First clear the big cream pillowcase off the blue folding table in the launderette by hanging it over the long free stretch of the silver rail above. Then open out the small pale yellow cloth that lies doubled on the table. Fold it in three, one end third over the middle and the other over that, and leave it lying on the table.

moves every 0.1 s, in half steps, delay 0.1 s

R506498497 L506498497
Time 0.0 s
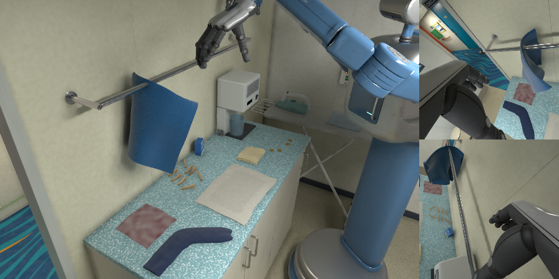C530 R550559700500600500405500470136t521485675i530648677m506649678r482650673l460647646e653574733 L512570505500600500596500530136t521516675i530352677m506351678r482350673l460353646e616562447

R509504491t500503501i500497501m500496500r500496500l500497501 L506504499t500497501i500503501m500504500r500504500l500503501
R512514483500502500500t500507501i500493501m500493500r500493500l500495503 L506514499500502500500t500493501i500507501m500507500r500507500l500505503
R517526470500504502500t500510501i500490501m500490500r500491500l500493504e507518505 L508526499500506500500t500490501i500510501m500510500r500510500l500506504
R522538459500506502500t500510500i500490500m500490500r500490500e539494506 L510536499500506500500t500490500i500510500m500510500r500510500l500506503
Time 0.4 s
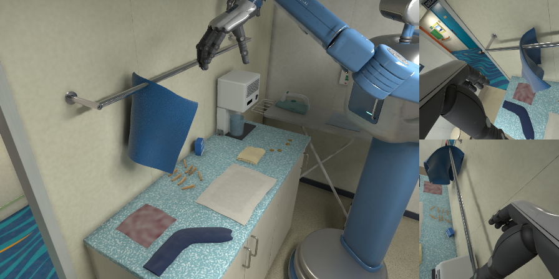C530 R551562697500600500404500471127t521492677i530640678m506642678r482642673l460642649e653577734 L512573506500600499596500528128t522508677i530360678m506358678r482358673l460358649e616564445

R529544452502508500500t500510500i500491500m500490500r500490500l501494503e563482507 L512544499500508500500t500490500i500509500m500510500r500510500l500505503
R536556442500510500500t500510500i500491500m500490500r500490500l501494503e559488505 L516556500502508502500t500490500i500509500m500510500r500510500l500504502
R540568431500510500500t500510500i500490500m500489500r500490500l500492503e557498506 L516566502502512502500t500490500i500510500m500511500r500510500l501505502
R538580425500512502500t500510500i500490500m500489500r500489500l500492503 L514576502500512500500t500490500i500510500m500511500r500511500l500506502
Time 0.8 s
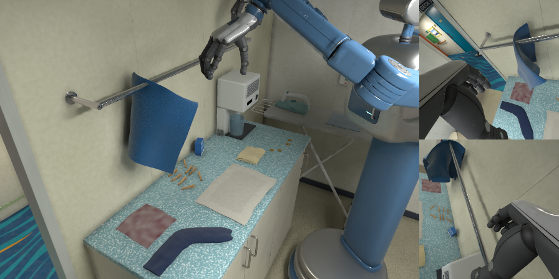C530 R557574687500600501403500477101t521505677i530627678m506628678r482629673l461633653e667575735 L515584506499600500598501522101t522495677i530373678m506372678r482371673l461367653e618572439

R534582426498512502500t500511500i500490500m500489500r500489500l500493502 L512578503500512500500t500489500i500510500m500511500r500511500l500506502
R526586429498512500500t500503500i500499500m500499500r500495500l500492501 L514580502502512500500t500497500i500501500m500501500r500505500l499505501
R520590431498514500500t500513500i500495500m500497500r500496500l500492501 L515584504502514500500t500487500i500505500m500503500r500504500l499505500e507554473
R510592432498514500500t500501500i500498500m500497500l500498500 L517586504502514500500t499500500i500502500m500503500l499497499e507554475
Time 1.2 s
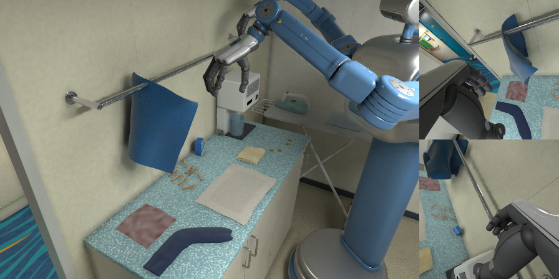C530 R561592673499600501401500487083t521515677i530620678m506620678r482619673l461622655e676573735 L517601507499600500599501513084t522485677i530380678m506380678r482381673l461378657e619582433

R502594433498514502500t500501500i500496500l500498500 L516590502500514500500t500499500i500504500l499498498e507558477
R493596438498514502500t500508499i500495499m500497499 L518592502500514500500t500492499i500505499m500503499l500502499e508560479
R486598443500514502500t500499500i500499500m500499500e450510500 L517592504502516500500t500499500i500501500m500501500l500500499e512558479
R478596444500514502500t500498500i500501500 L517590504502516500500t500502500l500502500e514556478
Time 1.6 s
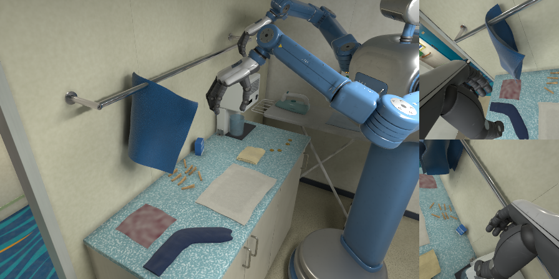C530 R560611660499600501400499497072t521522676i530614678m506616677r482617673l461620655e672572735 L519620508499600500600501502072t522478676i530386678m506384677r482383673l461379655e622593428

R474598445498514502500 L517590504502514500500e512556481
R473594443498514502500 L517588504500514500500
R477594440500514500500t500499500 L516588502500514500500l500501500
R479590436500514502500 L516584502502514502500
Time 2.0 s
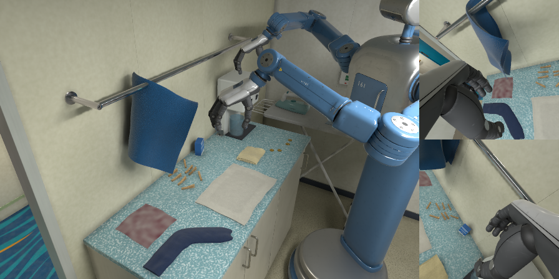C530 R554631649499600501400499507077t521517677i530616678m506616678r482617673l461620655e656579735 L522638509499600499600501492078t521483677i530384678m506384678r482383673l461380655e625604423

R478590432500514502500 L517584504502514502500
R480588428500514502500 L516584502502512500500e515548490
R481588426500514500500 L516582502500512500500e513542492
R483588425500514502500 L516580502500512500500e515544492
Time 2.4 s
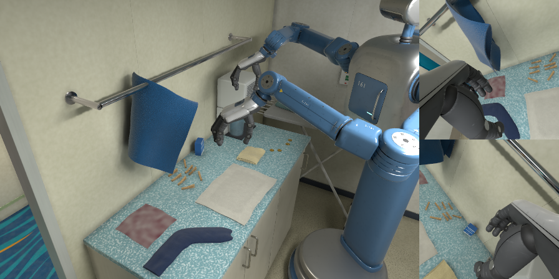C530 R549649635498600500401498517078t521517677i530616678m506616678r482617673l461620655e633598730 L524655510498600500599502483078t521483677i530384678m506384678r482383673l461380655e628614421

R488590427500514502500 L517582504502514502500e513546494
R496588426502512502500 L517580504502514502500
R504590427502512500500e418618433 L518582502500512502500
R514590426502514500500e428608430 L518582502500512500500
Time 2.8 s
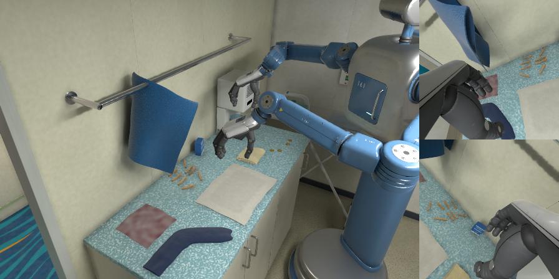C530 R547668621498600501403498526078t521517677i530616678m506616678r482617673l461620655e615622719 L527672511498600500596502474078t521483677i530384678m506384678r482383673l461380655e632623419

R520590429500514500500 L516584502502514500500
R531590432500514500500 L514584502502514502500
R537588435502514500500 L516582502502512502500
R545586437502514502500 L517580504500512502500
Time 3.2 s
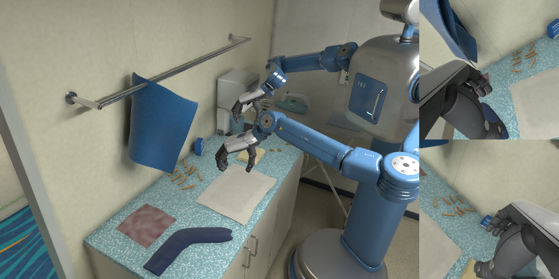C530 R552686608498600501407498535078t521517677i530616678m506616678r482617673l461620655e606641706 L529690512498600501593502465078t521483677i530384678m506384678r482383673l461380655e636632418

R549586438500512500500 L517580504500512502500e511536505
R551586438500512500500 L515580504500512502500
R552586440500512500500 L514578502500512500500
R551584438500512500500e482562430 L515576504502512500500
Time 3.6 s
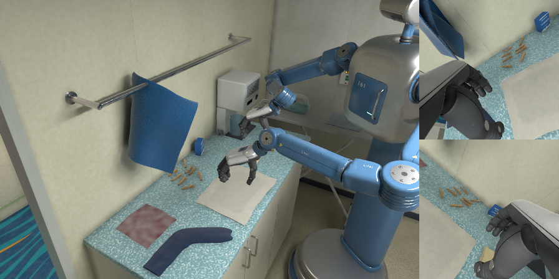C530 R561704595497600501410497544078t521517677i530616678m506616678r482617673l461620655e604659692 L532706513498600501590503456078t521483677i530384678m506384678r482383673l461380655e638639419

R548580440500512500500e454516435 L514574502502512502500
R548578440500512500500e430482431 L514576502500512502500
R547582438500512500500e423474422 L514576502500512502500
R548578442500510498500e432482417 L514574502500512502500
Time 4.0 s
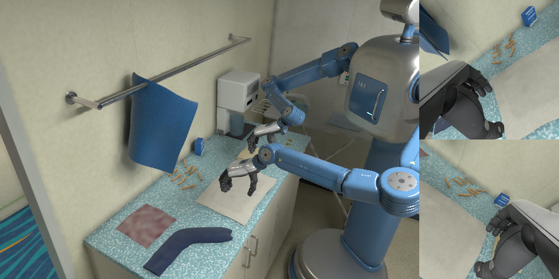C530 R570721584496600501414496552078t521517677i530616678m506616678r482617673l461620655e593660679 L534722514498600501586503449078t521483677i530384678m506384678r482383673l461380655e640645421

R544572447500510498500e444494418 L514570502500512502500
R536556460500508498500e462500432 L512554503502508502500
R527540471500506498500e476502450 L510536503502506500500
R515518486 L506516499
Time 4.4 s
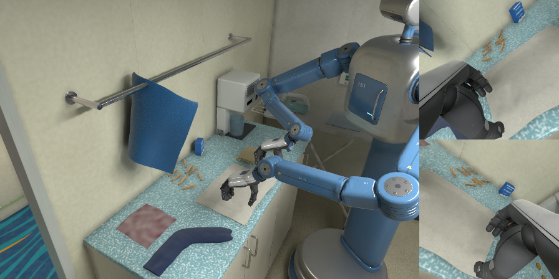C530 R577734575496600502418495557078t521517677i530616678m506616678r482617673l461620655e585660665 L536734515497600502582503443078t521483677i530384678m506384678r482383673l461380655e641649422

R507506495
R502498500500500498500 L502498502
R502498500
hold
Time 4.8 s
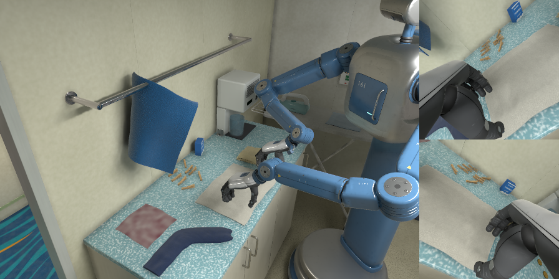C530 R578735574497600502418497557078t521517677i530616678m506616678r482617673l461620655e585661664 L536735515497600502582503443078t521483677i530384678m506384678r482383673l461380655e641650422

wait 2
R504496500 L504496500
Re493494495
R504496500
hold
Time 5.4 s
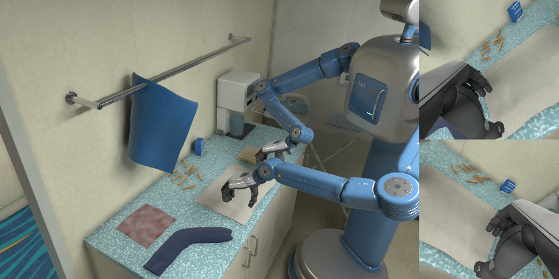C530 R578734574497600502418497557078t521517677i530616678m506616678r482617673l461620655e584660664 L536734515497600502582503443078t521483677i530384678m506384678r482383673l461380655e641650422

hold
R502512500 L506510499
R500528500 L508526497
R500550500 L509550495
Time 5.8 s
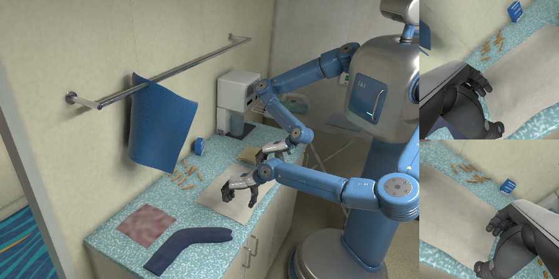C530 R578737574497600502418497557078t521517677i530616678m506616678r482617673l461620655e585661664 L537737515498600502582503443078t521483677i530384678m506384678r482383673l461380655e642651422

R498560500e507514493 L507560493
R498566500 L509562495
R498558500 L507554495498500502500
R500542502 L506542497e498516514
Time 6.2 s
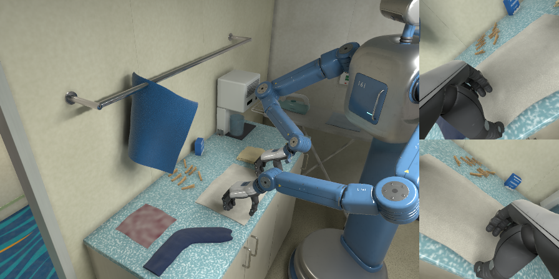C530 R577750574497600502418497557078t521517677i530616678m506616678r482617673l461620655e587665662 L538749514498600502582503443078t521483677i530384678m506384678r482383673l461380655e643656425

R504528502 L504530498
R502512502 L502512500
hold
hold
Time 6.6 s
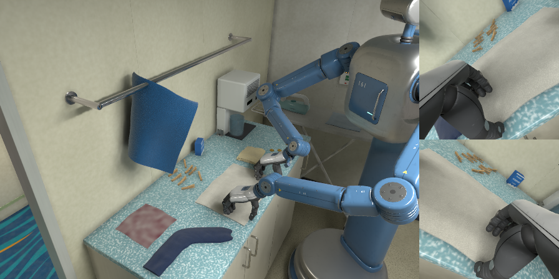C530 R577753575497600502418496557077t521517676i530616678m506616678r482617673l461620655e588666662 L538752513497600502582504443078t521483676i530384678m506384678r482383673l461380655e643657426

R502504500t500502500i500498500m500499500r500498500l500498500 L502502500t500498500i500502499m500501500r500502500l500502500
R502500500t500505500i500495500m500495500r500495500l500495500 L502498500t500495500i500505500m500505500r500505500l500506500
Rr500495500l500495500
Rt500505500i500495500m500495500r500495500l500495500 Lt500495500i500505500m500505500r500505500l500506500
Rt500504500i500495500m500495500r500495500l500495500 Lt500496500i500505500m500505500r500505500l500506500
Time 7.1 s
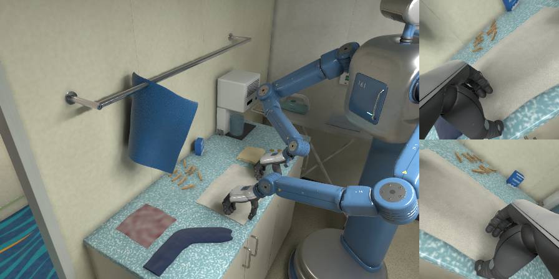C530 R576753575497600502418496557070t521521676i530612678m506612678r482612673l461614655e588666662 L537752514497600502582504443068t521478677i530389678m506389678r483388673l461387655e643657426

Rt500504500i500495500r500495500l500495500 Lt500496500i500505500r500505500l500506500
Rt500504500i500495500m500496500r500495500l500495500 Lt500496500i500505500m500504500r500505500l500506500
Rt500504500i500495500m500496500r500495500l500495500 Lt500496500i500505500m500504500r500505500l500506500
Rt500504500i500495500m500496500r500495500l500495500 Lt500496500i500505500m500504500r500505500l500505500
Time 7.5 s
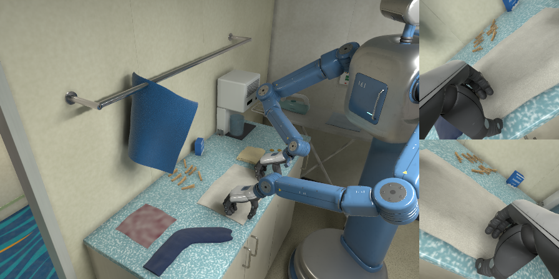C530 R577753574497600502418496557061t521525677i530607678m506607677r482605673l461607655e588666662 L538752513497600502582504443059t522474677i530395678m506394678r483395673l461395655e643657426

Rt500504500i500495500m500496500r500495500l500495500 Lt500496500i500505500m500504500r500505500l500505500
Rt500504500i500495500m500496501r500495500l500495500 Lt500496500i500506500m500504500r500505500l500505500
Rt500504500i500494500m500496501r500495500l500495500 Lt500496500i500506500m500504500r500505500l500505500
Rt500505500i500494500m500495500r500495500l500495500 Lt500495500i500506500m500504501r500505500l500505500
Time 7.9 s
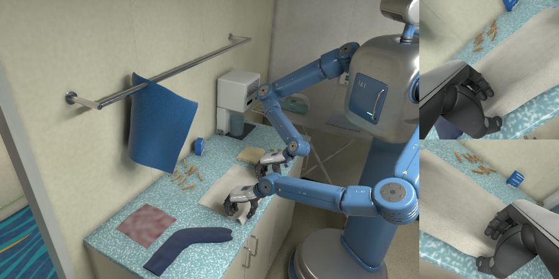C530 R576753575496600502418496557051t521529677i530602678m506603678r482599673l461600655e588666662 L538752513497600502582504443048t522470677i530401678m506399677r483401673l461402655e643657426

Rt500505500i500494500m500495500r500495500l500495500 Lt500495500i500506500m500504501r500505500l500505500
Rt500505500i500494500m500495500r500495500l500495500 Lt500495500i500506500m500505500r500505500l500505500
Rt500505500i500493500m500495500r500495500l500495500 Lt500495500i500507500m500506500r500505500l500505500
Rt500505500i500493500m500495500r500495500l501495500 Lt500495500i500507500m500505500r500505500l500505500
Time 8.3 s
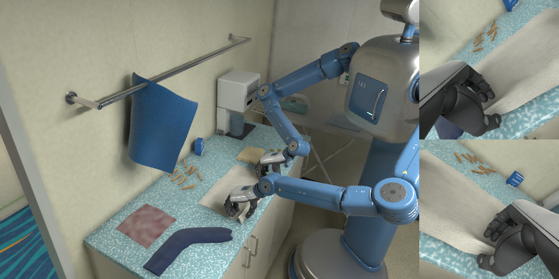C530 R576753575496600502418496557039t522535677i530595679m506597678r482592673l460594655e588666662 L538752513497600502582504443036t522464677i530408679m506405678r483408673l461408655e643657426

Rt500505500i500493499m500495500r500495500l501495500 Lt499495500i500507499m500505500r500505500l500505500
Rt500505500i500492499m500495500r500495500l500495500 Lt499495500i500508499m500505500r500505500l500505500
Rt499505500i500493499m500495500r500495500l500495500 Lt500495500i500507500m500505500r500505500l500505500
Rt499505500i500495500m500496500r500495500l500495500 Lt500495500i500505500m500505500r500505500l500505500
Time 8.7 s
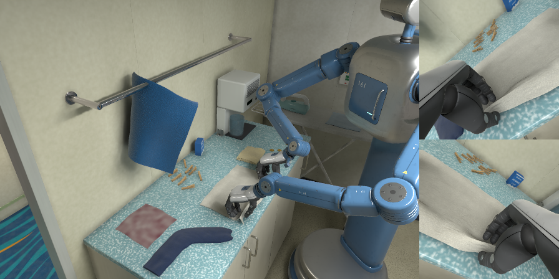C530 R576753575496600502418496557026t522541677i530587678m506590677r482585673l461587655e588666662 L538752513497600502582504443022t521458677i530416678m506412678r483415673l461415655e643657426

Rt500505500i500495500m499496500r500495500l500495500 Lt500494500i500506500m499505500r500505500l500505500
Rt500506500i500495500m499496501r500495500l500495500 Lt500494500i500507499m499505500r500505500l500505500
Rt500506500i500494500m500496501r500495500l500495500 Lt500494500i500507499m500505500r500505500l500505500
Rt500506500i500494500m500496501r500495500l500495500 Lt500494499i500507499m500505500r500505500l500505500
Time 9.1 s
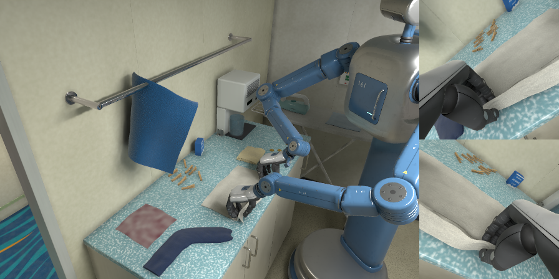C530 R576752575496600502418496557014t521548677i530582678m506584678r482579673l461580655e588666662 L538752513497600502582504443010t521451677i530423678m505418678r483421673l460422655e643657426

Rt500506500i500493500m500495500r500495500l500495500 Lt500493499m500505500r500505500l500505500
Rt500506500i500493500m500495500r500494500l500495500 Lt500497499i500507499m500505500r500505500l501504500
Rt500507499i500497499m500495500r500494499l500496500 Li500501499m500506499r500505500
Rm500495500r500495499 Lm500506499r500504500
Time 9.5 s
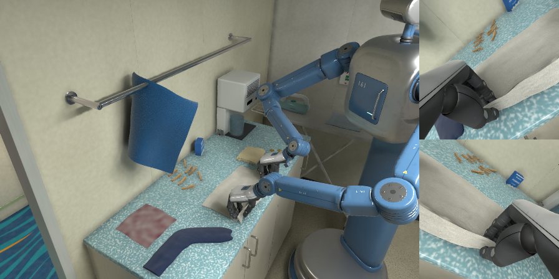C530 R576752575496600502418496557006t521551678i530579680m506579678r482573673l460574655e588666662 L538752513497600502582504443007t522453678i530426679m505422678r483428673l461427655e643657426

Rt500504499m500494500 Lm500506499
R504494502t500505499i500496499m500499500r500499500 L504492500m500506500
R504482502t501510497i500493498m500498498 L502480502t500496499m500501499
R500460504t501515496i500491498m500497498e488480503 L498458502t500491498i499505499m501501499
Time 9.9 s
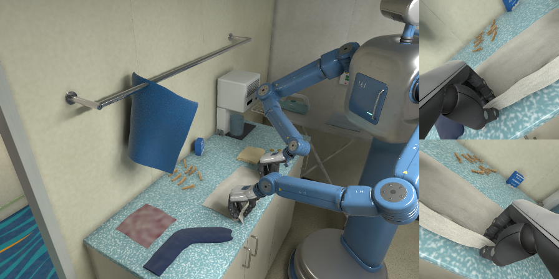C530 R577751575497600502418496557005t521551678i530578679m506577678r482571673l460573655e588665663 L538751513497600501582503443005t522452677i530424678m505427679r483430673l461427655e644657425

R496436504t501517495i499491497e483470506 L497434506t501486496i499507498m501502498
R494422505e481466508 L494420505t501485496i499508497
R494420505e483468508 L497420506t501486496
R494432505t501516495 L496430504
